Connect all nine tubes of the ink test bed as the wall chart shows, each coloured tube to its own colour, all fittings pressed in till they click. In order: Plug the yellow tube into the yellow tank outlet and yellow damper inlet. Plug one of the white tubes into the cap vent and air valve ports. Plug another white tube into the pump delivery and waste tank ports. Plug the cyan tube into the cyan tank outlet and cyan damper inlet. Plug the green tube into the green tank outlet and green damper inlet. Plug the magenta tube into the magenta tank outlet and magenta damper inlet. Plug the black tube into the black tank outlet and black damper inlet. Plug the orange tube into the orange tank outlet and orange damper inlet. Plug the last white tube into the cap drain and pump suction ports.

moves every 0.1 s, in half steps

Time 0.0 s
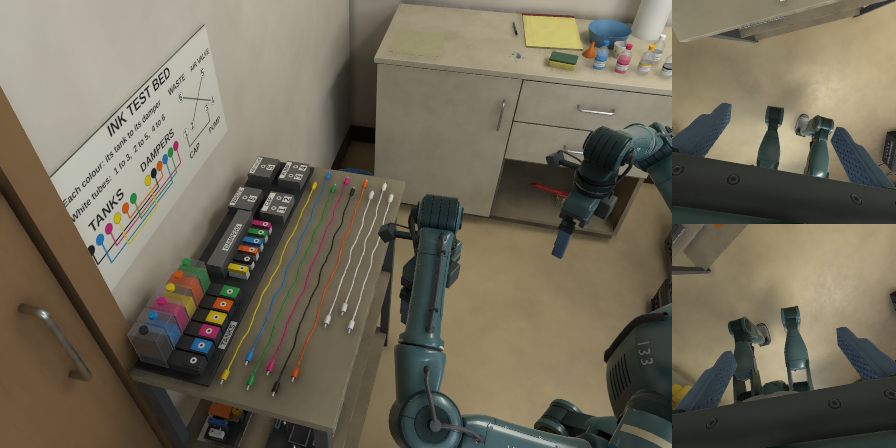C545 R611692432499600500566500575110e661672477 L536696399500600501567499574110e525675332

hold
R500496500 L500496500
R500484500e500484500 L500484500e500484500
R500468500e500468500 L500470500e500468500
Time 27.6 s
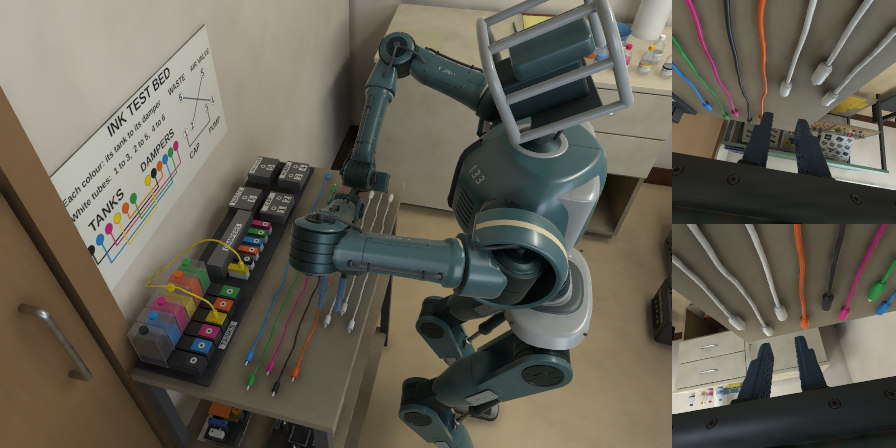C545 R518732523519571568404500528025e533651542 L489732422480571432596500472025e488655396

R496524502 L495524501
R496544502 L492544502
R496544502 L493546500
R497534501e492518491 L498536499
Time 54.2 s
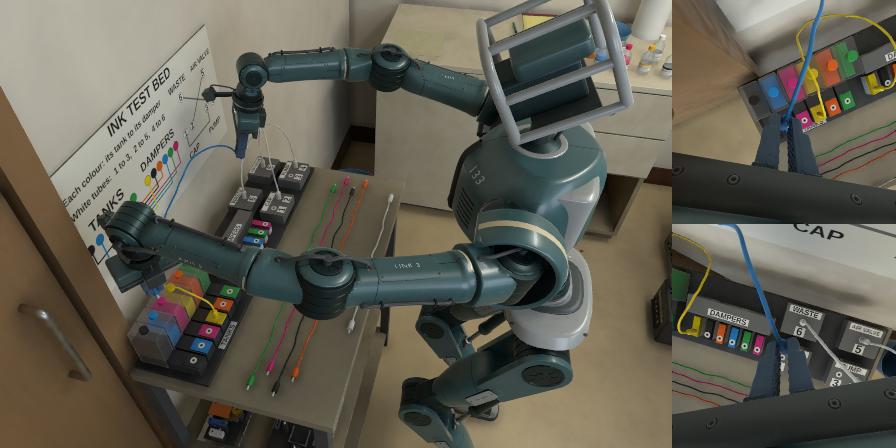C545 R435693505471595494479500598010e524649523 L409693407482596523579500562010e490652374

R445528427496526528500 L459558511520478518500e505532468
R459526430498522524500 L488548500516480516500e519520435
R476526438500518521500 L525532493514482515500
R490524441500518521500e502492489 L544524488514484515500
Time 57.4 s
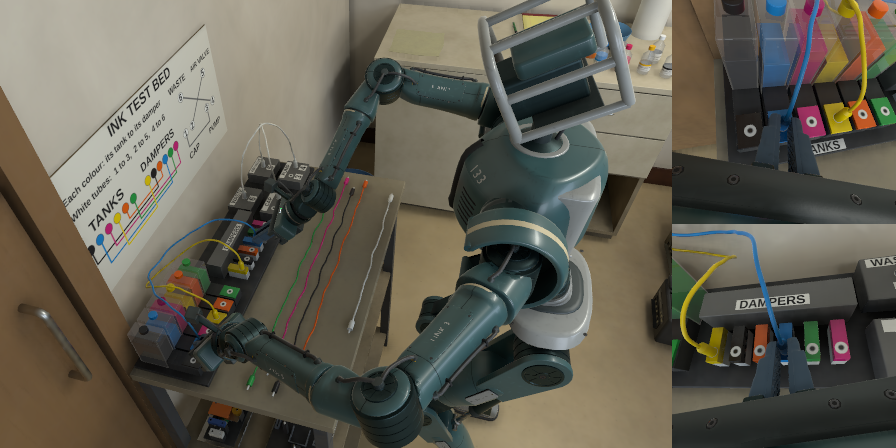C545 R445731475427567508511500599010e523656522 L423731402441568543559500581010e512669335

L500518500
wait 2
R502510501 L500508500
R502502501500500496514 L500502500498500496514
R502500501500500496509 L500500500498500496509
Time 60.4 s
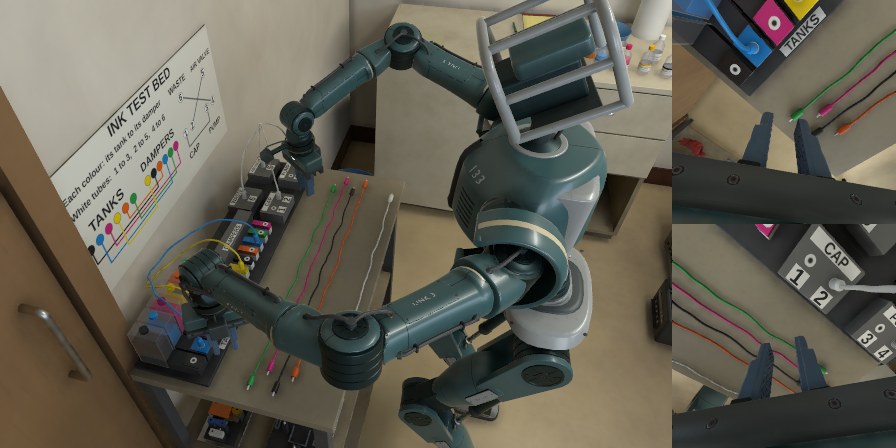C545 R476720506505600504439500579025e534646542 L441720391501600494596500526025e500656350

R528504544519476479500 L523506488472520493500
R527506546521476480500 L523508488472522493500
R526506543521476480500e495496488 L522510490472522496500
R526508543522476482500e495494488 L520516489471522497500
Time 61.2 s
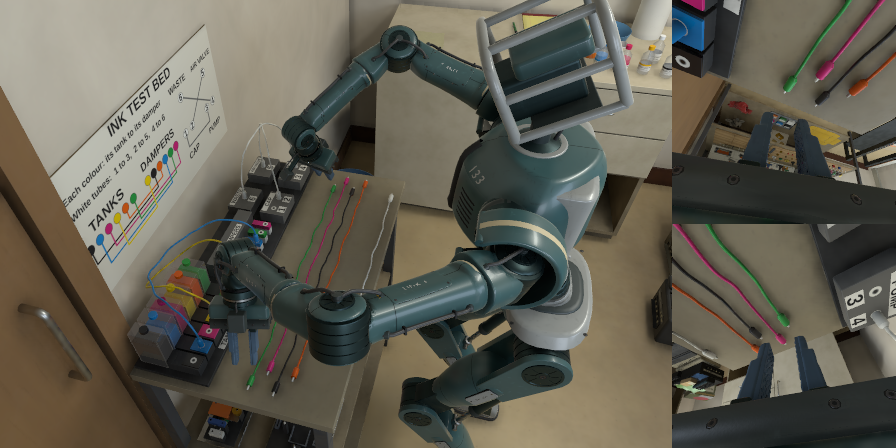C545 R488724525524588541414500551025e532646539 L450727387497588453600500494025e496654358

R522526534524476486500e492522498 L509526496473522503500
R517528526526476487500e487516483 L505522499472522505500
R511526513527476490500 L503518499474520506500
R506520506522480494500 L503514499479516504500
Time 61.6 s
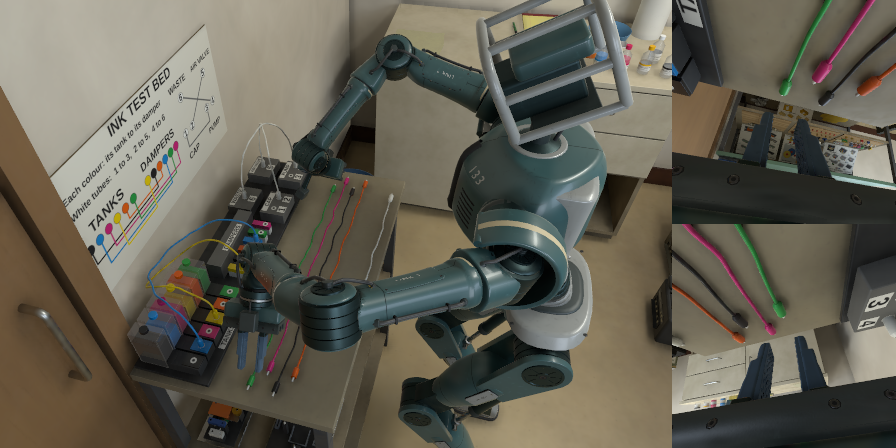C545 R492730530523576561406500534025e530650536 L451732386485576437597501478025e493655364

R503514502515486495500 L503508499485512503500
R502508501508492498500 L502504501490508501500
R500502500503498499500 L500502500497502501500
hold
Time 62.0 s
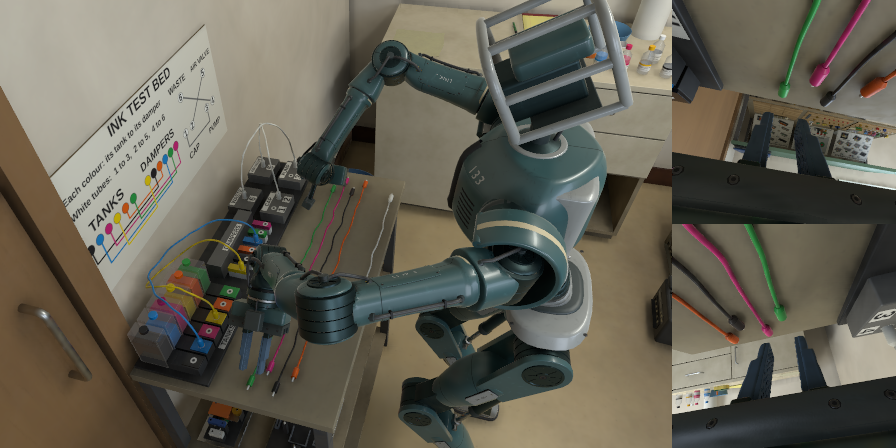C545 R492732531520571568404500528025e528651534 L451733386480571432596500472025e492656366

hold
hold
hold
R497524501500498500492e496522502 L493522500500500500492
R495546501e494546506 L487544502
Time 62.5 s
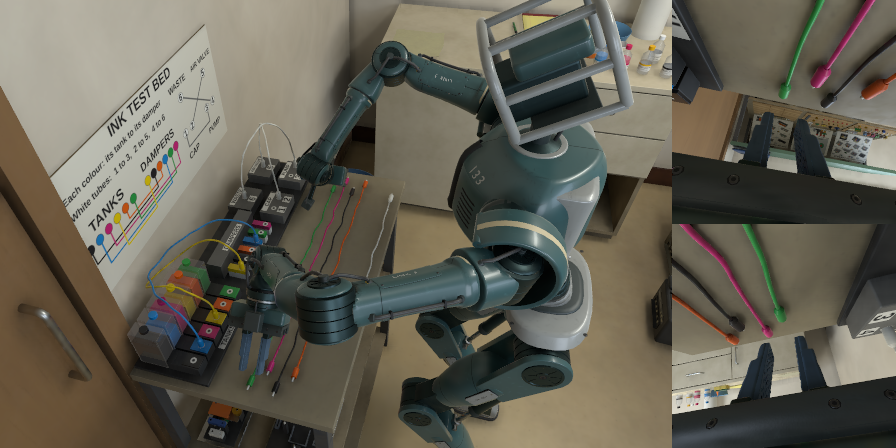C545 R492734530520571568404500528023e528653534 L451734386480571432596500472019e492657367

R496548502500498500500 L490548501e492532514
R499536502 L497536501e496534502
R500520500 L500522500e499524497
R500512500 L500512500e499510502
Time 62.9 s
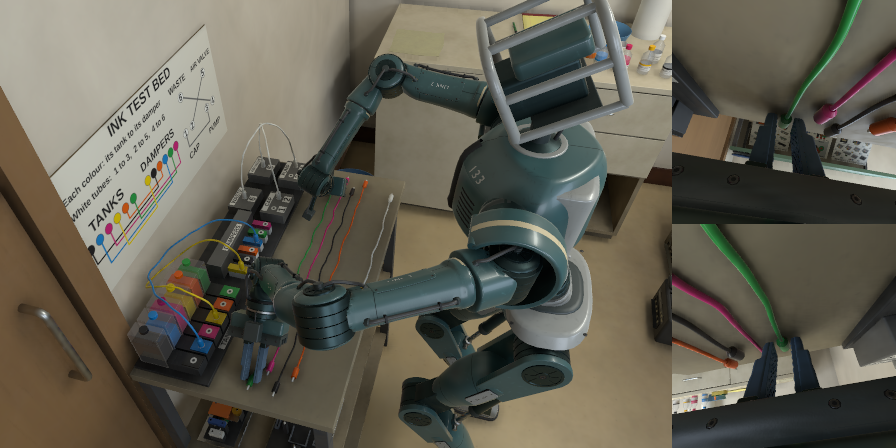C545 R491742531519571568404500527017e527659534 L449743386480571432596500472017e491663368

L500506500e499504502
Le500502500
hold
R500504500500500500483 L500506500501500498483
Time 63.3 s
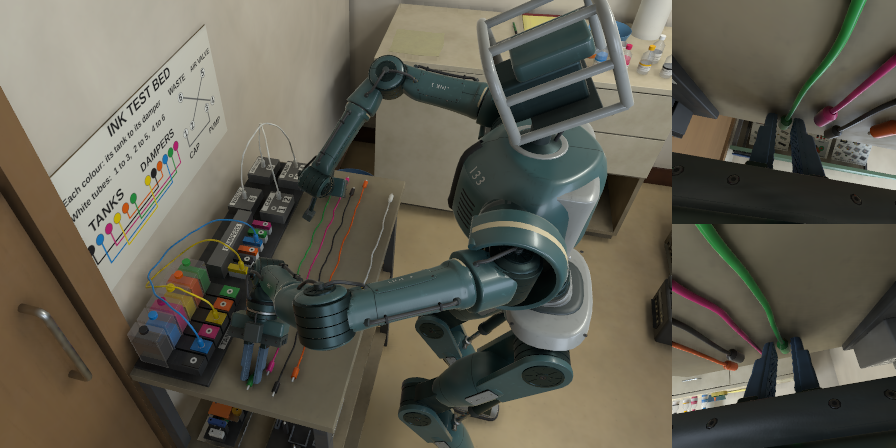C545 R491742531519571568404500527017e527660534 L449743386480570432596500472016e491664368

hold
hold
hold
hold
hold
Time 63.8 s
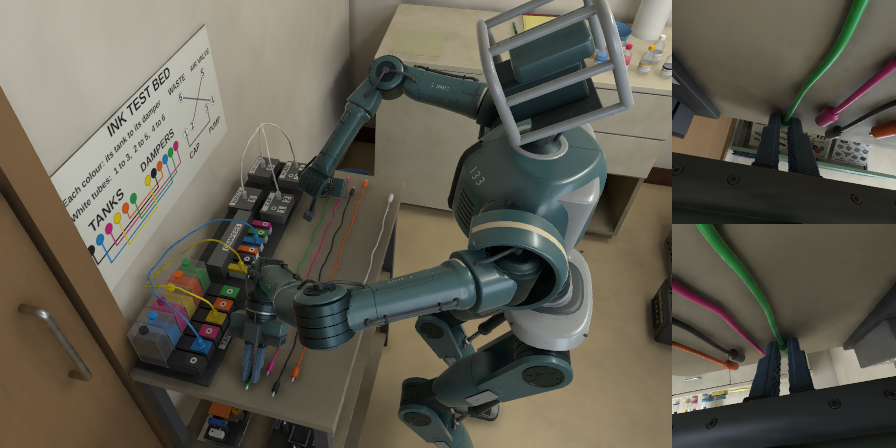C545 R492742531519570568404500527010e526660533 L449743387480571432596501472010e491664369

R497496501 L503498499
R497488501497502501500 L502490501504498498500
R496468500489512503500 L497472501511490497500
R494450499483520506500 L495454504518484497500
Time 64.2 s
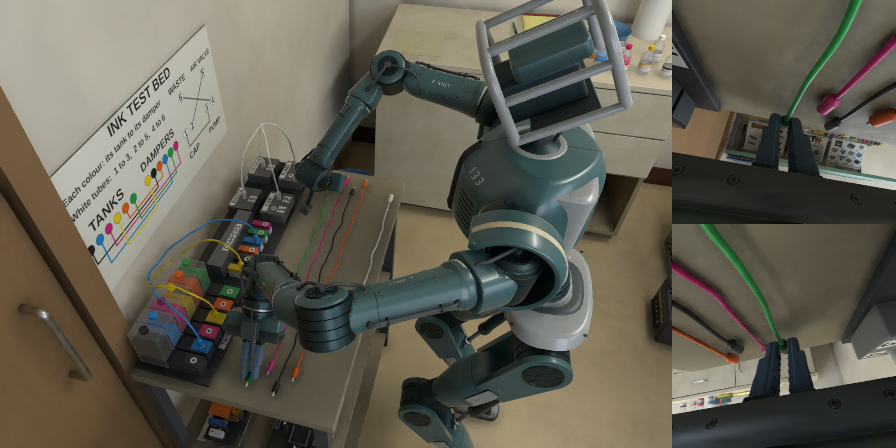C545 R491738531521575563405500532010e528658535 L449739387485575435597500477010e491662367

R489436498479524509500 L493438505521480496500
R485424498476526509500 L490428506524476495500
R480418498475526511500e523458527 L485422510527476497500
R476416498477526512500e523458520 L484420512526476499500
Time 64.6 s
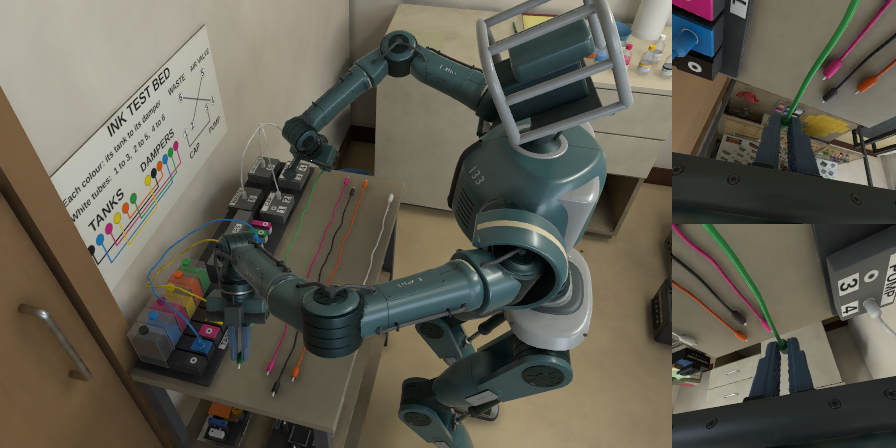C545 R487721530525586544413500550010e533650542 L446722389497586449600500494010e494656361

R471416497479528513500 L480422514526476499500
R465420496478528515500 L475424516525478501500
R455424497479526516500 L468426519526478503500
R451430497481526517500 L466428522526478503500
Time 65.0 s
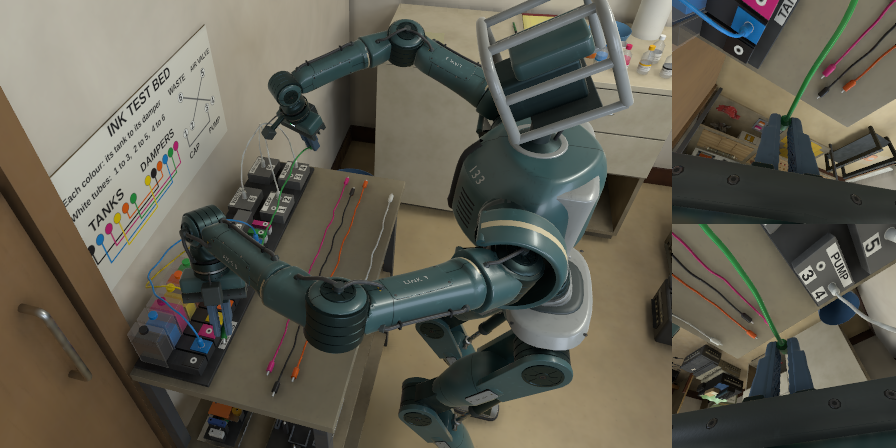C545 R479703529522595524425500567010e536644544 L441705392503595468599500512010e495651360

R442438497482526520500 L459436527526478503500
R435446497482526520500e486488471 L451442529525476505500
R428456493484526521500 L445450535526476508500
R424464488485526522500 L441460538525478510500
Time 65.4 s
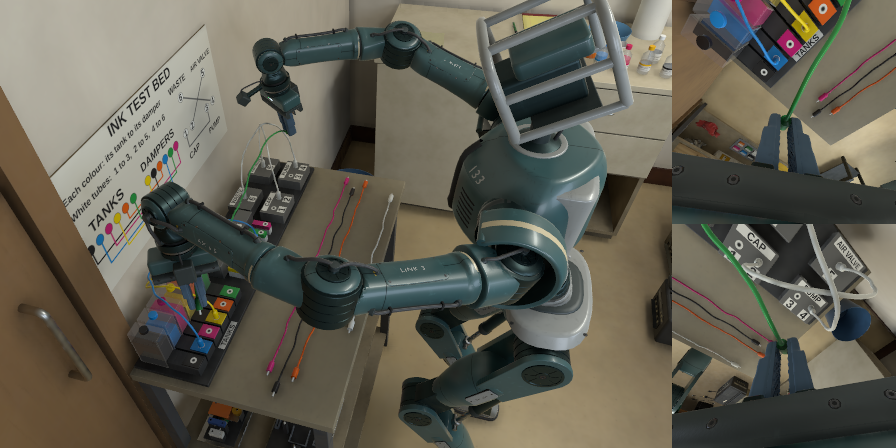C545 R464692528511599508440500580010e533642538 L430693400504599488596500529010e493648368

R430474481485526522500 L444468541525478510500
R439482474486526524500 L447474548525478510500
R445490464488526525500 L457482554525476512500
R447498456488526525500 L467492557524476514500e496498519
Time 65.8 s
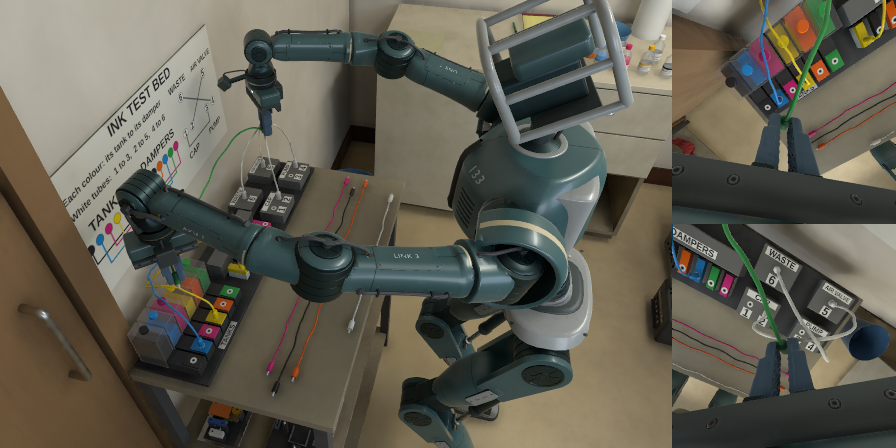C545 R451688521493600497458500591010e529644531 L420688411497600507589499545010e490648380

R443508446489526526500 L467502562523478516500e498500511
R440516444492526526500 L466510566522478515500
R436522442492526526500 L463522571522478515500
R437526441493526528500 L463530571522476517500
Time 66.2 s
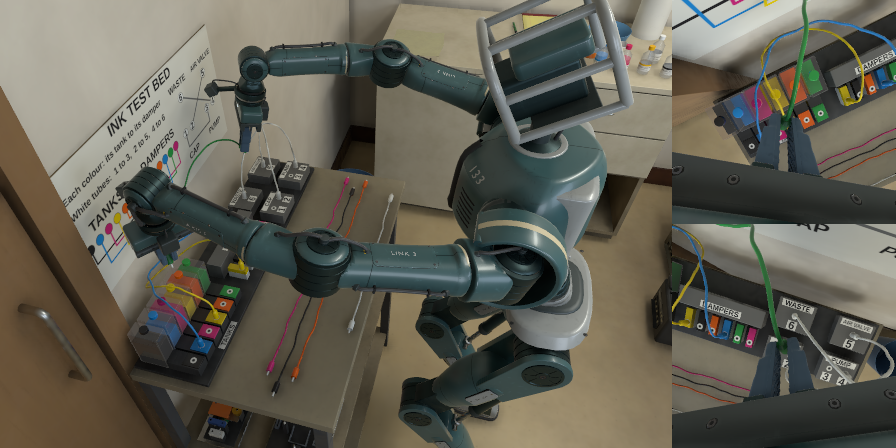C545 R437692509473596494477500597010e526647526 L412691426484596522580500560010e489650384

R440530436496526528500e489510471 L473534570521476519500
R447532432496526528500 L489538567520478518500
R465536429497526529500 L514542556520478518500
R487538430498526527500 L536544546519478520500
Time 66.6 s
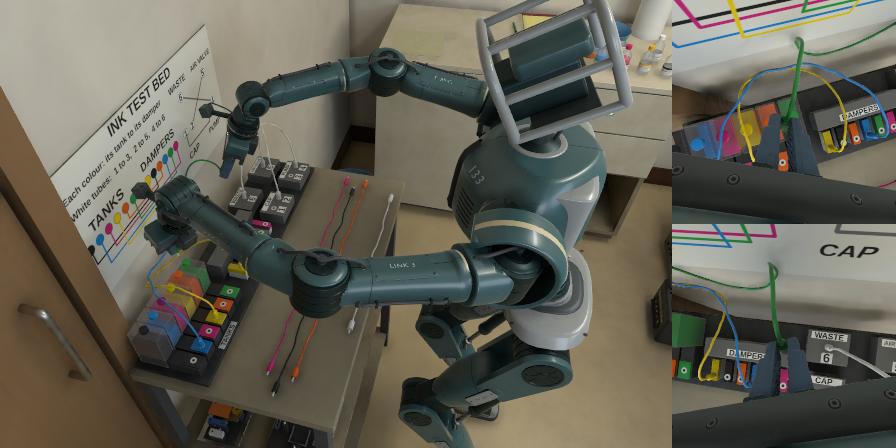C545 R428699494454589499497500600010e524649521 L412700439466589531568501573010e489655378

R520532442501524526500 L555536520519480520500e525500413
R548528456501520526500e522448522 L565530499517482519500e528498412
R564534470499514525500 L568532486515488518500e532510417
R570544478500508523500e519470527 L566542482517494519500e533520422
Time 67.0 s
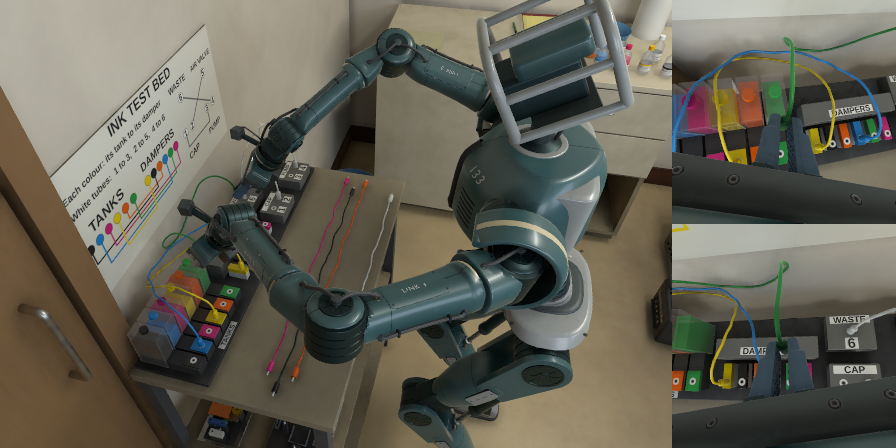C545 R438707485437578507510499599010e528640524 L426707439449578537559501581010e495656359

R561558482501502522500e507504527 L556556484515498518500
R544566484500500521500 L541566489512500516500
R528564488499500513500 L524562495508502509500
R515556490 L514554496
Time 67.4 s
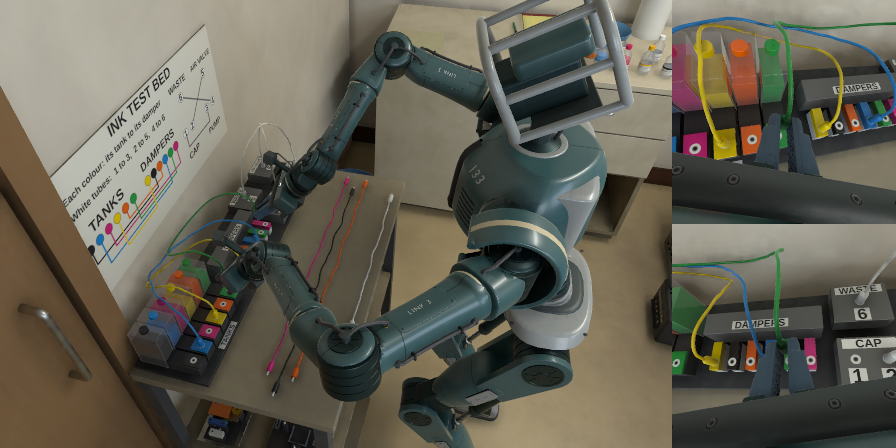C545 R447720482428569507511500599010e528643528 L433720437442569543559500581010e500664349

R506540497e491538504 L505538499
R503526499e495532509 L503524499
R500514500e497520505 L500512500
Re499506502
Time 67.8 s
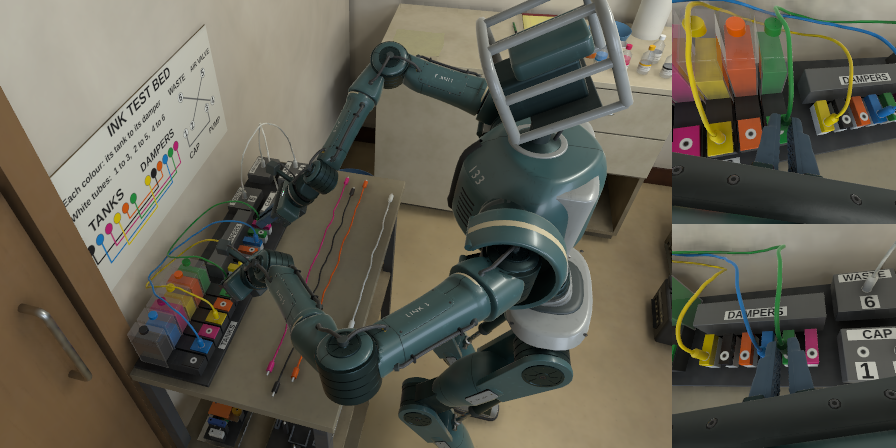C545 R447725482428569507511500599010e526650529 L434725437442569543559500581010e500667349

hold
hold
R501510503501500503500 L499508502
R501518503 L497516501
R500518500 L497516501
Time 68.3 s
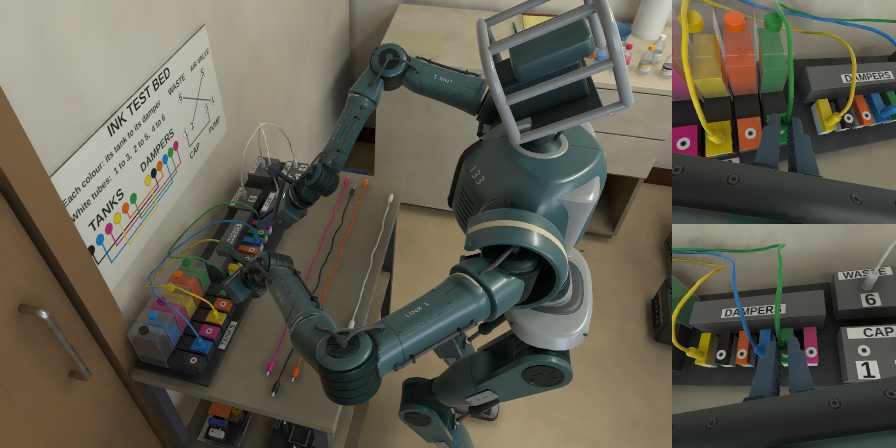C545 R447727482428568508511500599010e526652529 L434727437442570543559500581010e499668350

R498512499 L500512500
R500510500 L500512500
R500512500 L500512500
R500514500 L500514500
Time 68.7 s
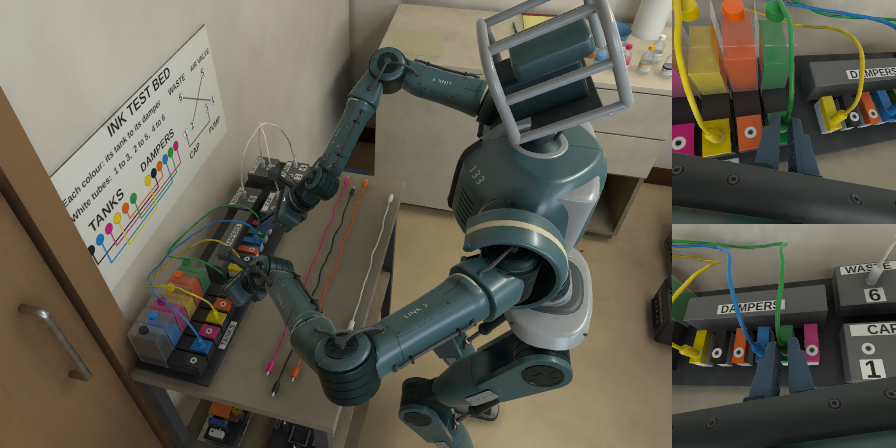C545 R447730482427568508510500599010e525654529 L433729437442569543559500581010e499669350

R500518500 L500518500
R500522500 L500522500
R500526500 L500526500
hold
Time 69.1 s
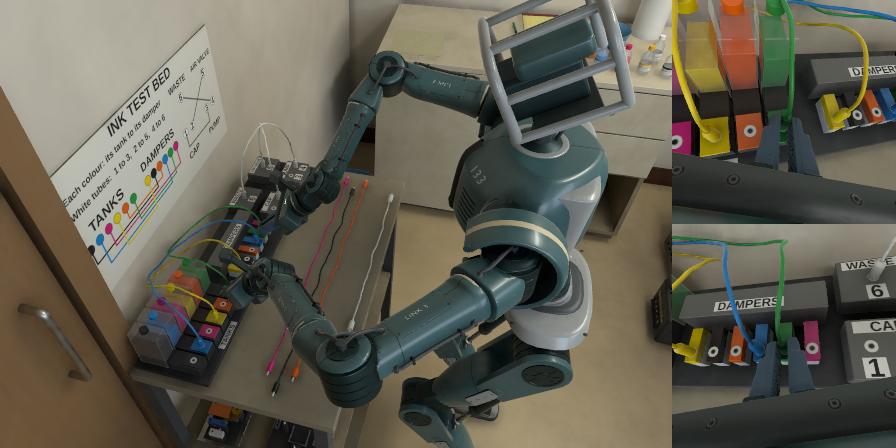C545 R447732482426567508511500599010e525656529 L433731437441568543559500581010e499671350

R502518501
hold
hold
R502510501 L500508500
R502502501500500496515 L500500500498500496515e498488503
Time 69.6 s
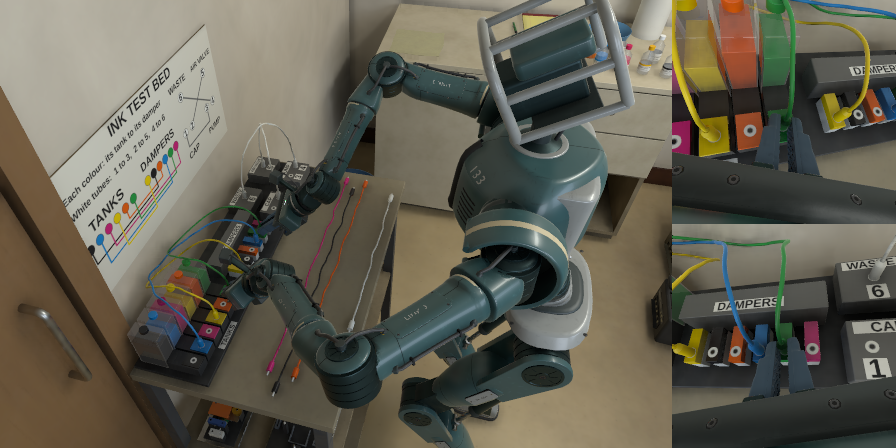C545 R447732482426567508511500599010e525656529 L433731437442569543559500581010e499671350

R502500501500500496509 L500498500498500499509e496488502
Re501496498 Le499496502
hold
hold
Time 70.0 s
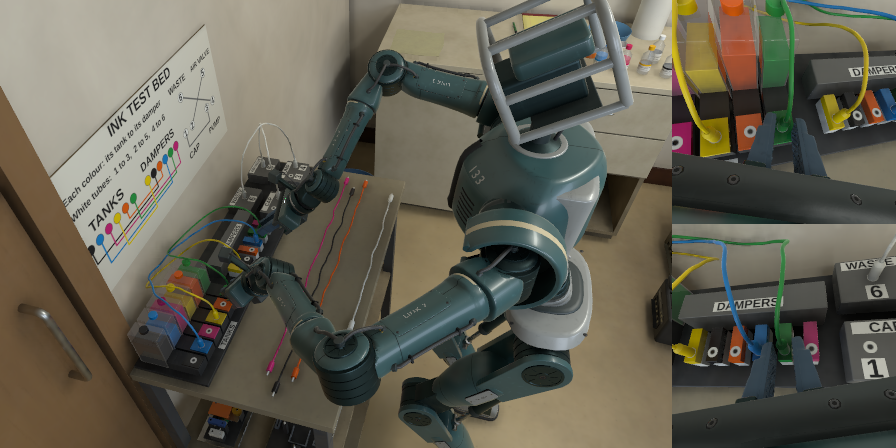C545 R447731482427568508511500599019e525655529 L433731437441569543559500581019e499669350

R504500500 L504502498
R507494500 L505496496
R516486500499498497500 L508490493498502496500
R523480504500494493500 L511486493495506493500
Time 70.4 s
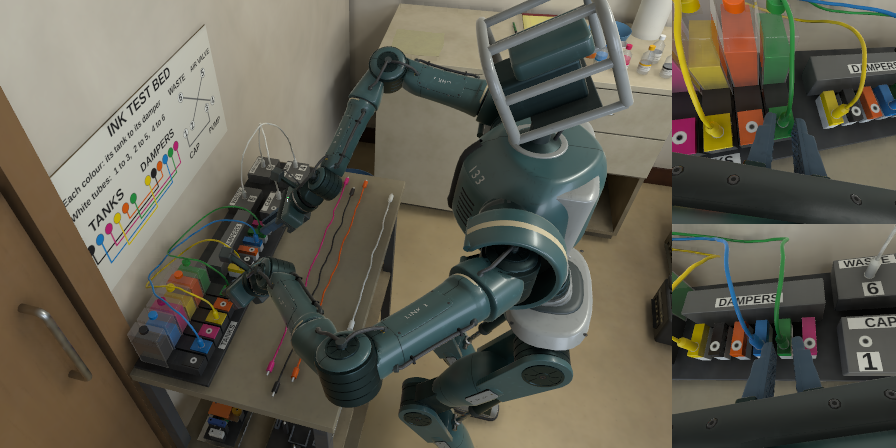C545 R450729482429570507509500600019e526653530 L435730436444571543560500580019e499668350

R529476510500486484500 L514482487491512488500
R536476514500480477506 L517480482485516482506
R538476522500476472500 L517480478481520480500
R540480527501476470500e531478546 L519480479480522479500
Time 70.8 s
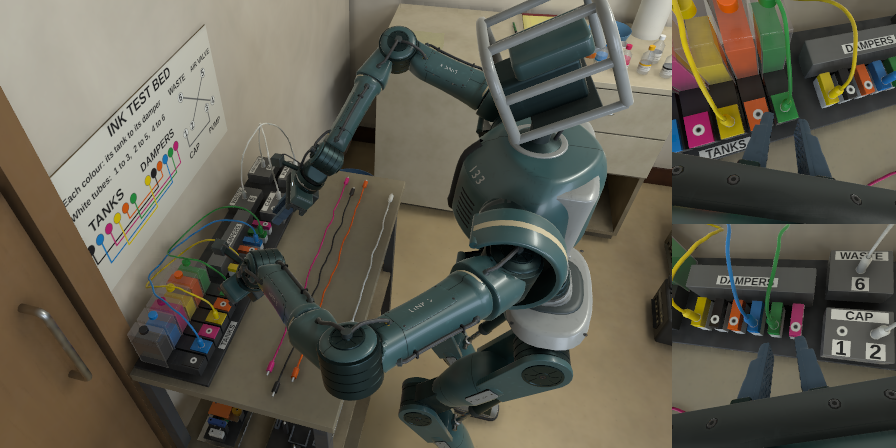C545 R458724486442581497494499600025e531645537 L439725432459582540570501571025e500661349

R539484532503476471500e530492548 L520482477480522479500
R540488535503476471500 L520484477480522479500
R537488535505474471500 L520486473479522481500
R536492537507474472500 L520490473478522483500
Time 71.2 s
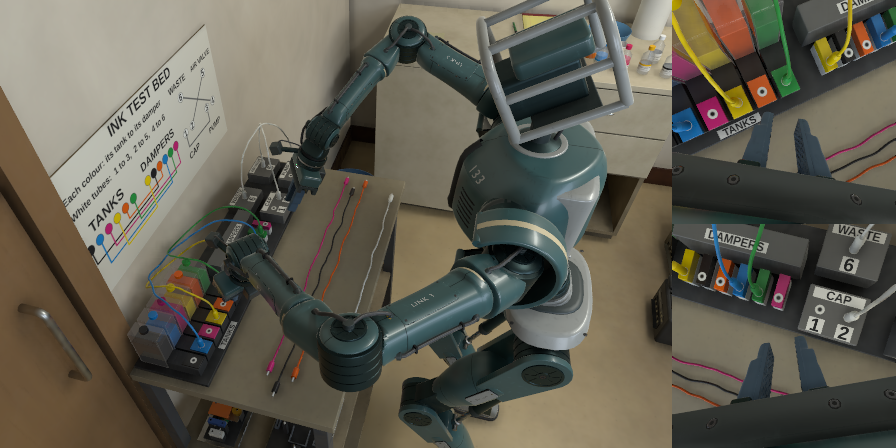C545 R466721493461592490475500597025e538643546 L443722426478592531581500558025e500658350

R535494539509474473500 L520492473477520484500
R536498542510476471500 L519492472476520486500
R533498542512476472500 L518494469476522486500
R533500542512474475500 L518496469474522485500e490484522
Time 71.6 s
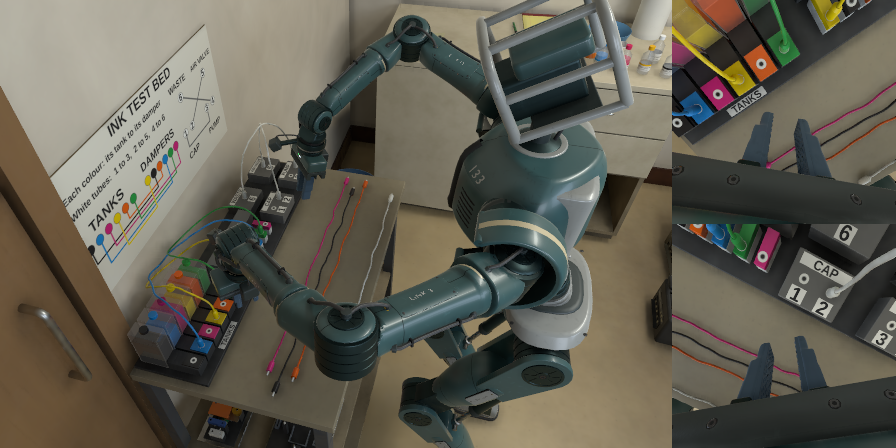C545 R474720502483598492457500590025e540645550 L447720420492598516590500544025e499655352

R532500544512474475500 L516498468473520487500e492478521
R532500544515476474500 L516500468474520489500e493482519
R531502543517476475500 L516500468474522489500e493492517
R531502543517476478500 L516502468473522491500e493494517
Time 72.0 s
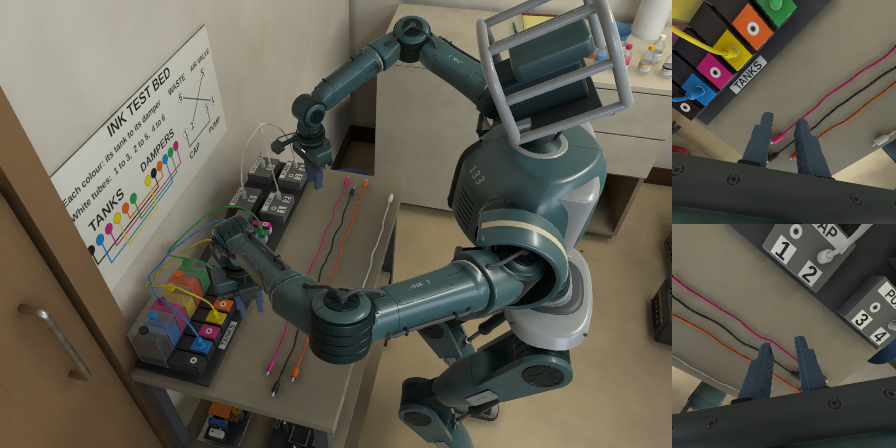C545 R481720512502600501441500581025e540645550 L451720413501600497596500529025e497652356

R531504543517476478500 L515504467472520493500e494492515
R532504544519476479500 L516504465472520493500e494494515
R532506544521476480500 L517506466473522494500e495492513
R532506544521474480500 L517508466472522496500e495494513
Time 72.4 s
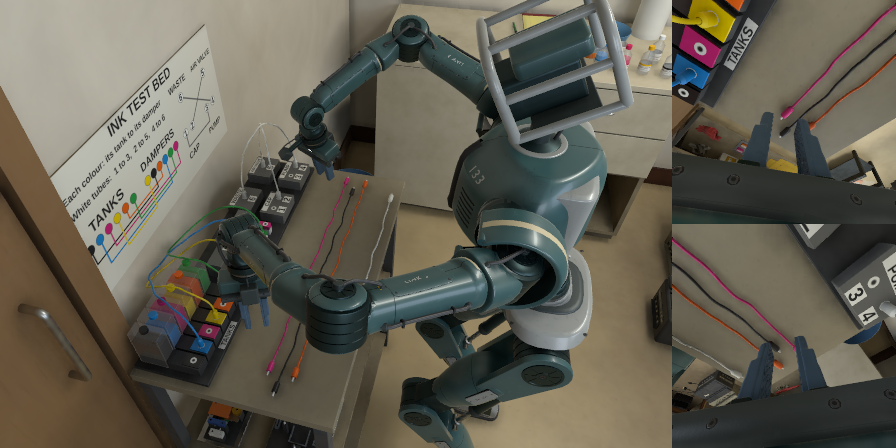C545 R488722522516597518427500568025e540644549 L454722405503597476599500513025e496650359

R531508543523474481500 L516510468471522497500e495496513
R533510542524476482500 L515514470471522497500e495498513
R533512542523476483500e500512504 L515516470471520497500e494496515
R532516541522476485500 L517520471472520500500
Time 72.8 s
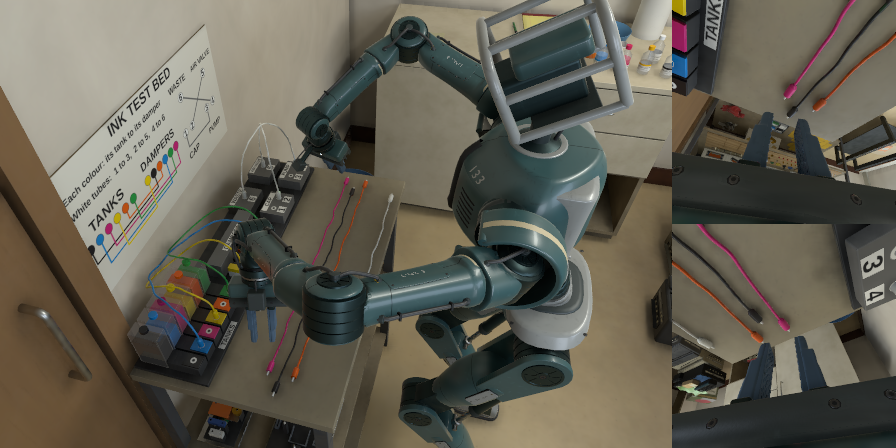C545 R496724531524590538415500553025e539645549 L458725398499589455600500497025e495649362

R530522540524476486500 L514524476471522502500
R527524534526474487500 L511528481471522502500
R520528525528476488500e486524492 L508528486473520503500
R513528517527476490500e480532486 L504524493475520504500
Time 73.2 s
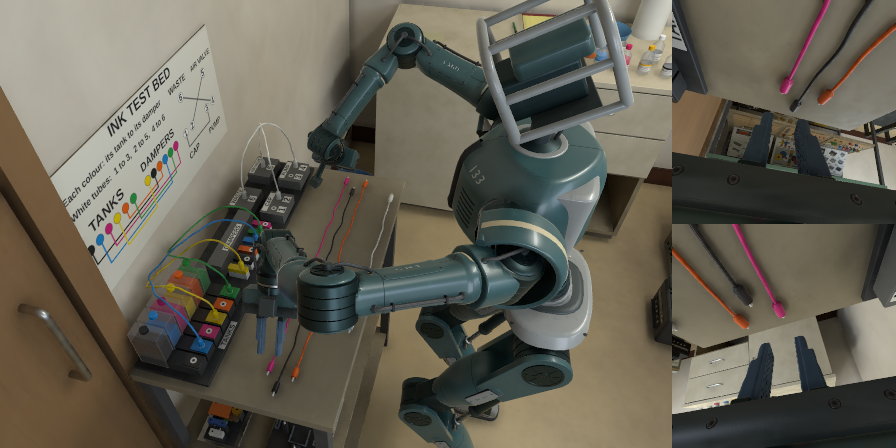C545 R501730538523578559407500537025e537648548 L460731394488578438598500481025e493651367

R508522507521480491500e482520483 L501518498479518504500
R503514502515486495500 L503512499484512504500
R501506498508492498500 L501504498492506502500
R501502498 L500500500497502501500
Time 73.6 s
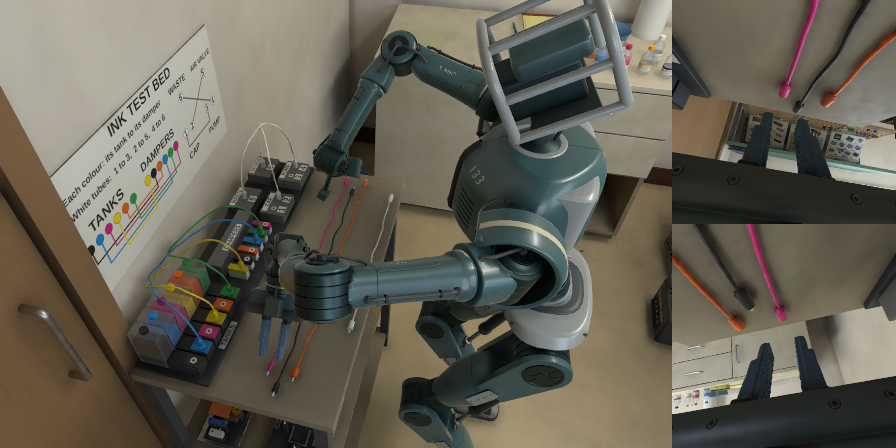C545 R501732538519571568404500527025e534651545 L460733394481571432596500473025e491652372

L500500500
hold
R499504502500500500492 L499504502500500500492
R496522502 L495522501500502500500
R495542501 L492542502e493538505
